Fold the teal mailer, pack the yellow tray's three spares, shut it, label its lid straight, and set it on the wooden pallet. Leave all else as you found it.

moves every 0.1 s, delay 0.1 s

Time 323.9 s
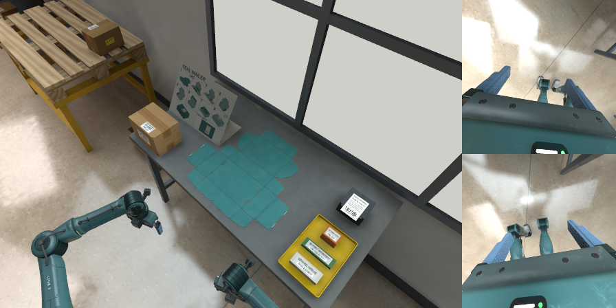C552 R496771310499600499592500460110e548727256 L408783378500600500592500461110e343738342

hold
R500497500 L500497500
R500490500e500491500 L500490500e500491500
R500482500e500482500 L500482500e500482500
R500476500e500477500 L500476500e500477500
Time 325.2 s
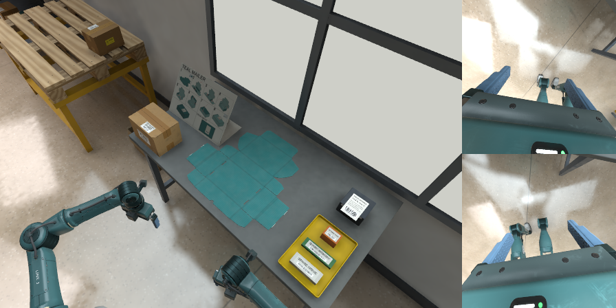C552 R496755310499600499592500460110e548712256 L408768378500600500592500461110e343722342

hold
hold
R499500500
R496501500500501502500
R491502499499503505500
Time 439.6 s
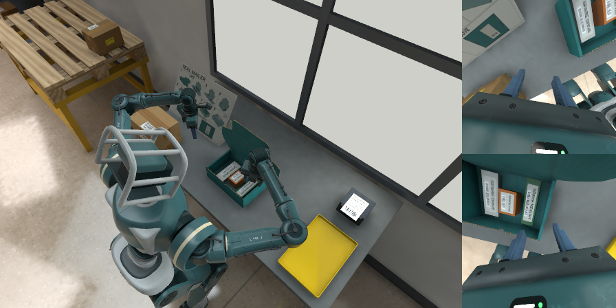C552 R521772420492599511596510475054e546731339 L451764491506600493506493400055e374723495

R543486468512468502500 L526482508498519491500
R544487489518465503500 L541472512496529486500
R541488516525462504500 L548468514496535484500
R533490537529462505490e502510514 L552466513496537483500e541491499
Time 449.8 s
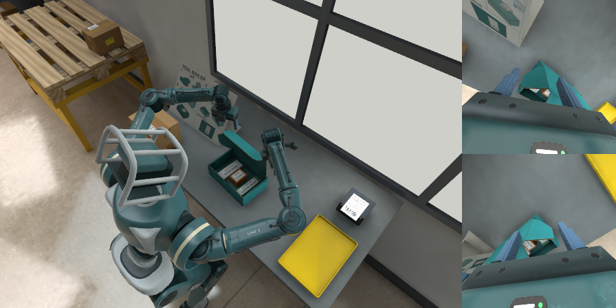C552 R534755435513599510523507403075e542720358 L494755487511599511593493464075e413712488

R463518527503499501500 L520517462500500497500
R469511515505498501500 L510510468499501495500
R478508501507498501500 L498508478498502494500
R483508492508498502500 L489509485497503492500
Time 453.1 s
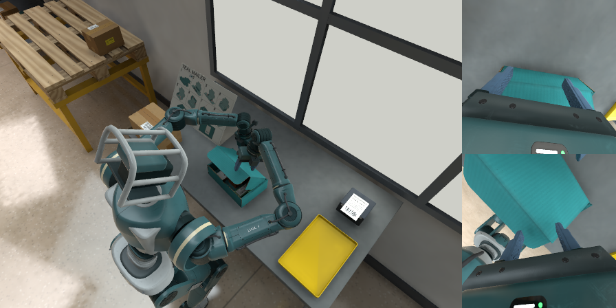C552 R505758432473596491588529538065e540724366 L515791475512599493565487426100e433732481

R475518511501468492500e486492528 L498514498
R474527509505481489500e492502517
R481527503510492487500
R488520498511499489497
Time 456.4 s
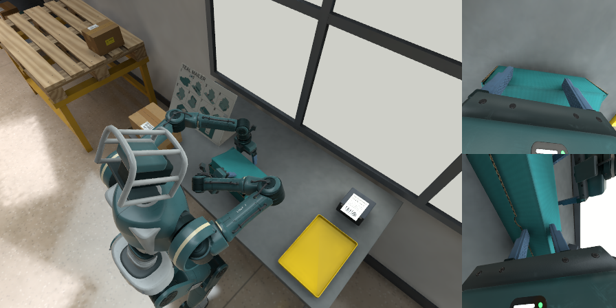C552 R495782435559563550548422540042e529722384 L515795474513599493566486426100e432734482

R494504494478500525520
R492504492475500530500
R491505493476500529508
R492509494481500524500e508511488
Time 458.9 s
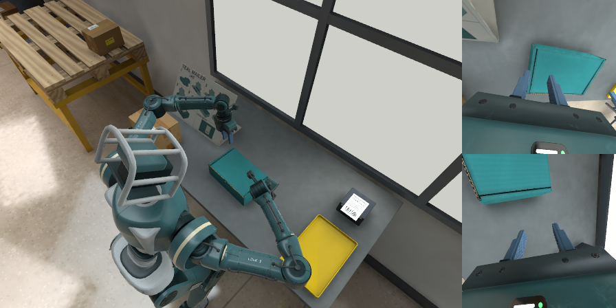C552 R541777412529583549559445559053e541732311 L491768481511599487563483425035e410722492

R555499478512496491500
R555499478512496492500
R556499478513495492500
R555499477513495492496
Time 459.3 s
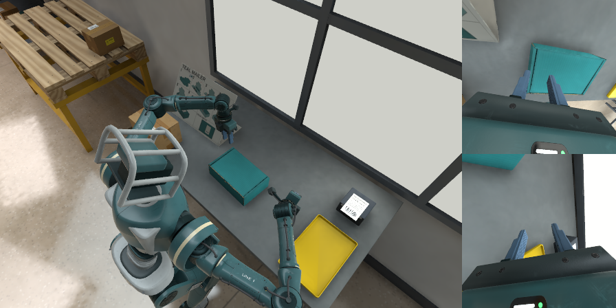C552 R565777402534568565547428551050e531735293 L491767481511599487563483425035e410722492

R553499478512496492500
R551498479511496492500
R544499482510497493500
R535499485508498494500
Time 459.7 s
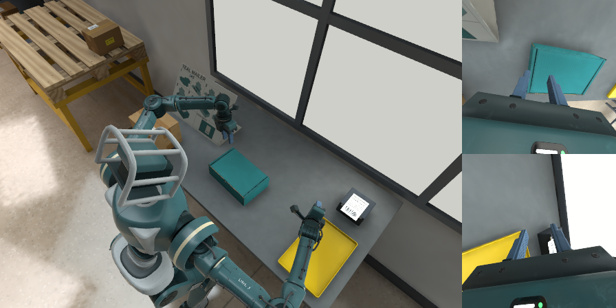C552 R586777394536552577537416540046e527735288 L491768481511599487563483425035e410722492

R529499488506498495500
R528499488506498496495
R529500488507497496500
R530499488507497495500
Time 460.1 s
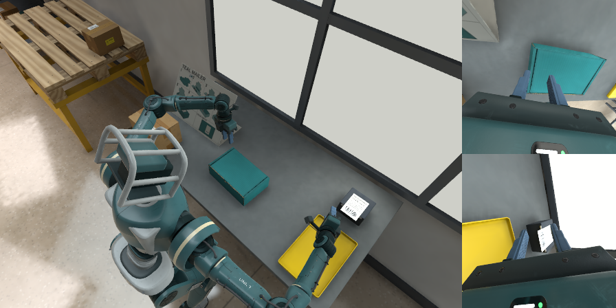C552 R599777388536542583531410532041e528736289 L491768481511599487563483425035e410722492

R529498489506498495500
R523498491505498496500e505510507 Le500500501
R516498494504498497500e502513506
R513500494503499498500e502514505
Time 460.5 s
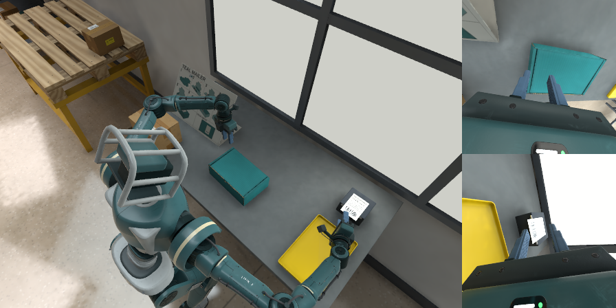C552 R609776384536534587524407526041e531739292 L491768481511599487563483425035e410722492

R512499495503499498500e502513505
R512499495503499498500e502510505
R510500496e502508505
R505499498501500499500
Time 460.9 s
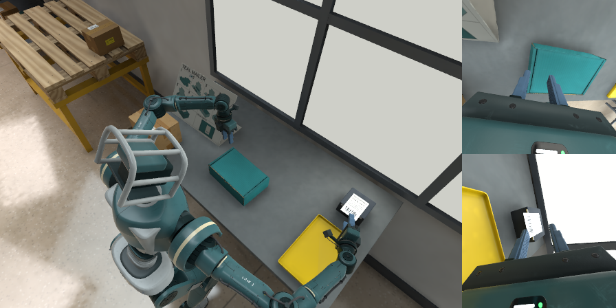C552 R614776382535529589522405522041e532744294 L491768481511599487563483425035e410722492

hold
hold
hold
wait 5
R500499501e499505500
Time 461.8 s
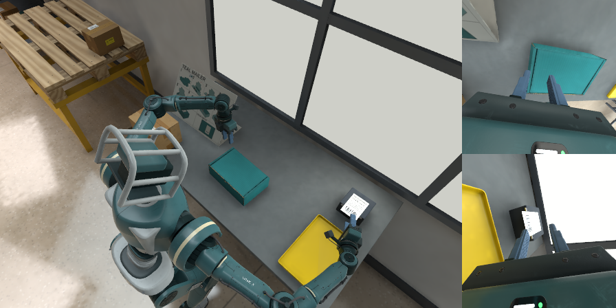C552 R614776382535529589522405522041e531744295 L491768481511599487563483425035e410722492

Re497509499
Re498511500
Re499511501
Re498512501
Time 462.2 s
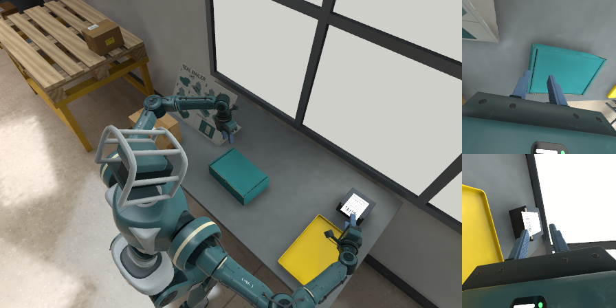C552 R614776382535529589522405522041e531748295 L491768481511599487564483425035e410722492

Re497513501
R499500501e498514502
Re497515502
Re497518504
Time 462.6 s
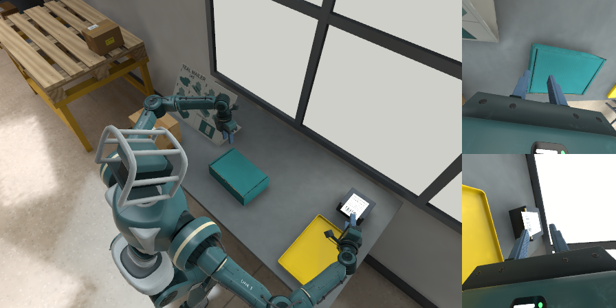C552 R614776382535529589522405522041e530754295 L491768481511599487563483425035e410722492

Re497519505
Re497520507
Re496521508
Re496521510
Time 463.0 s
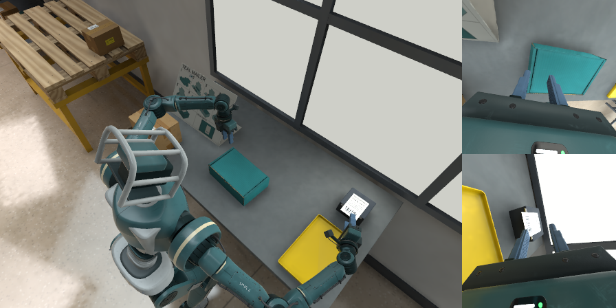C552 R614776382535529589522405522041e528763298 L491767481511599487563483425035e410722492

Re496522512
R501500500e496522514
Re497522516
Re496522518
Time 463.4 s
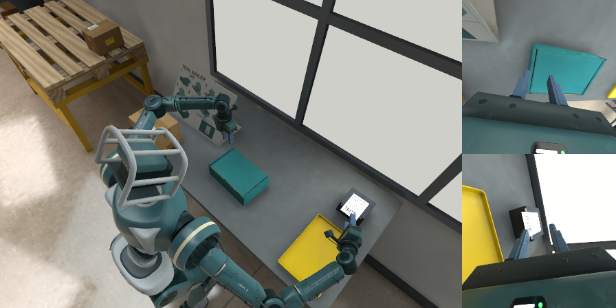C552 R614776382535529589522405522041e527772304 L491768481511599487563483425035e410722492

R501506500501500499496e495522520
R505521501504501496500
R509534506505501495491
R513534516505501496500
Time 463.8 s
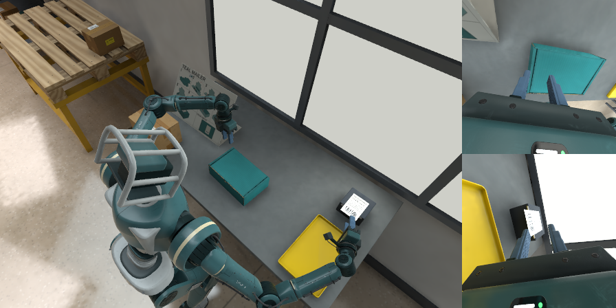C552 R616784383537524590518403518028e524782313 L491768481511599487563483425035e410722492

R515523524504501497485
R514513528501500498500
R512505524
R506501513
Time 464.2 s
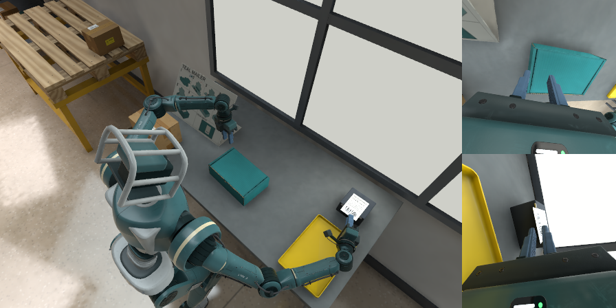C552 R621790394538519591514402515013e528782326 L491768481511599487564483425035e410722492

hold
R500500499
R500499499500501500487
R500500500
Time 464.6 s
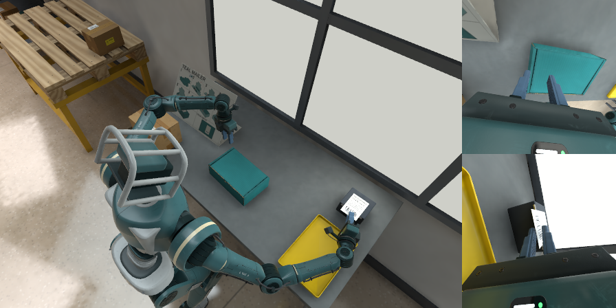C552 R622791395538520590515402515013e528782326 L491768481511599487563483425035e410722492

R500500500
hold
hold
hold
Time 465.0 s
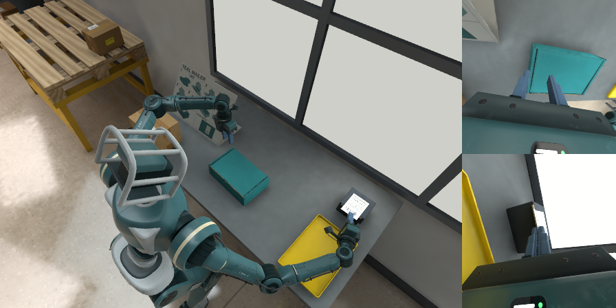C552 R622790395539519590514402514000e528782326 L491768481511599487563483425035e410722492

hold
R500501499
R499500498
R497498497
R495494495
R493488492
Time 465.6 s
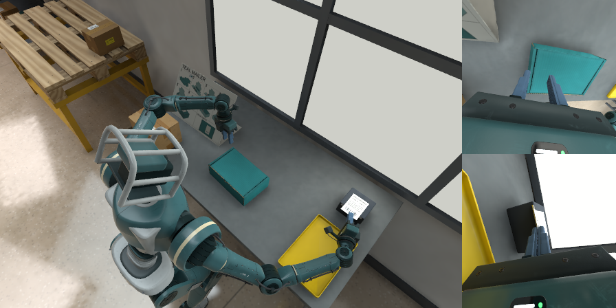C552 R621789394539519590515402515000e527782324 L491768481511599487563483425035e410722492

R487475487
R479462482
R469460482
R461466489
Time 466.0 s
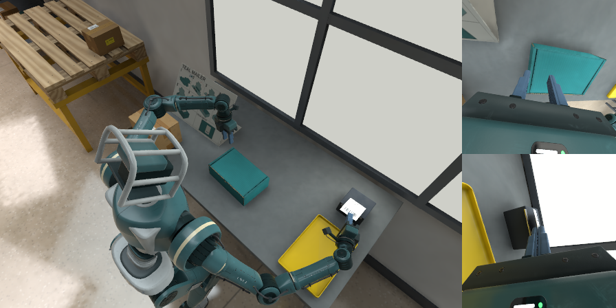C552 R614777388539520590515402515000e523782311 L491768481511599487563483425035e410722492

R454478504e479502467
R448489518501500500500e478505474
R446497525
R446499527
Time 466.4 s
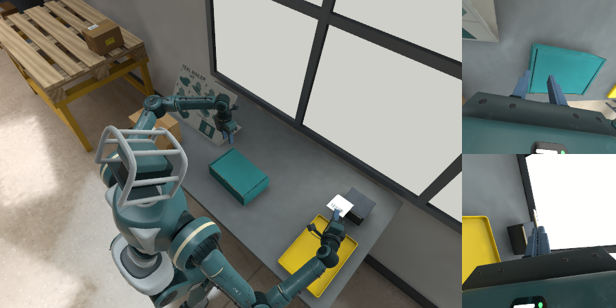C552 R594769391540520590515402515000e514784299 L491768481511599487564483425035e410722492

R447500528500500500500
R447500528500501500500e483514502
R447499528501501500500e481522511
R447499527e480526518
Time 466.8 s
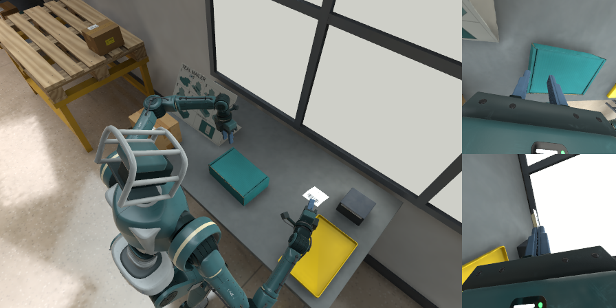C552 R571769402541520589515402515000e506790300 L491767481511599487563483425035e410722492

R448500527e480527524
R448500527500501500500
R449501529
R451502530e475524537
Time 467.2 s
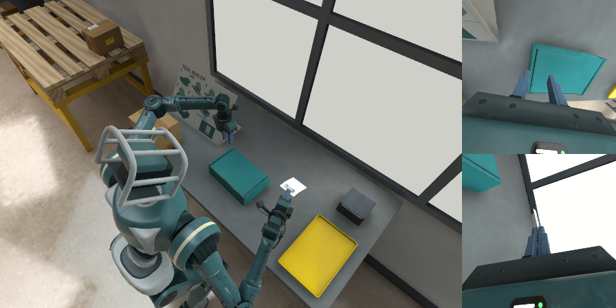C552 R549769414542519589515402514000e497802312 L491768481511599487563483425035e410722492

R455504535500500500500e473522543
R459505539e473519546
R457506537e469515541
R454507533e462511535
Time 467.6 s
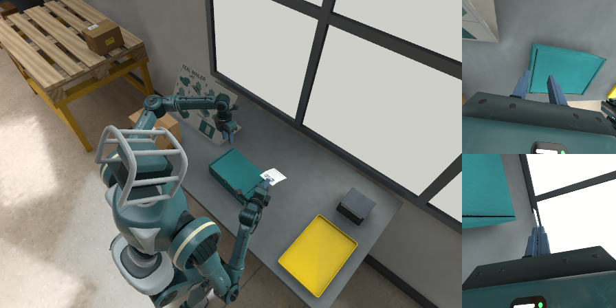C552 R529770429543519588515402514000e484810330 L491768481511599487564483425035e410722492

R451506527e457507526
R452506521e463503516
R469504512e480501506
R489502504e494500501
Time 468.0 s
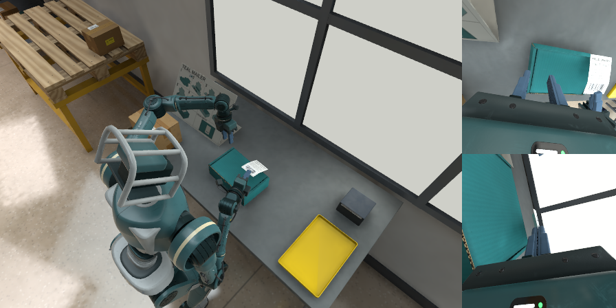C552 R509773440542519589515402514000e469812338 L491768481511599487563483425035e410722492

Re501500500
R500500500
hold
hold
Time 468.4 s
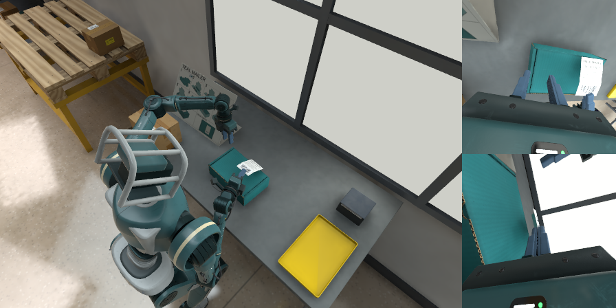C552 R508773440542519589515402514000e469812338 L491768481511599487563483425035e410722492

Re503499499
Re514499496
Re526498493
Re532497492
